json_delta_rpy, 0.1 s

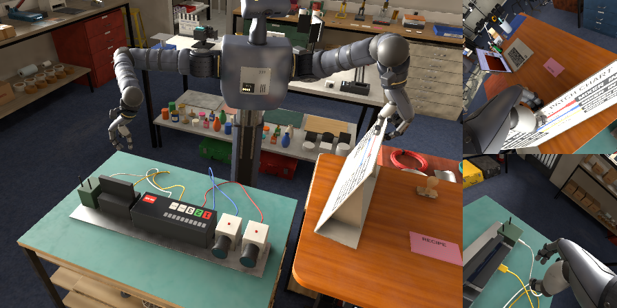R 348 -507 228, 15 21 -96, -28 -93 -25, 36, tips 15 21 125, 24 72 125, 6 72 125, -10 40 66, -22 39 60. L 601 330 504, -13 -27 -95, -43 -85 30, 4, tips 16 -40 124, 24 -59 125, 6 -57 126, -10 -40 66, -21 -39 60. Base. Camera 1355 -85 979, -80 0 -60, -3 100 4

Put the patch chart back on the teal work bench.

{"left": {"grip": 0.00, "thumb": {"thumb_x": 1.5, "thumb_y": -9.4, "thumb_z": -5.0}, "index": {"index_x": -1.0, "index_y": 5.5, "index_z": -2.0}, "middle": {"middle_x": -0.5, "middle_y": 5.6, "middle_z": -2.9}, "ring": {"ring_x": 0.0, "ring_y": 0.0, "ring_z": -2.0}, "little": {"little_x": -0.1, "little_y": 0.0, "little_z": -2.1}}}
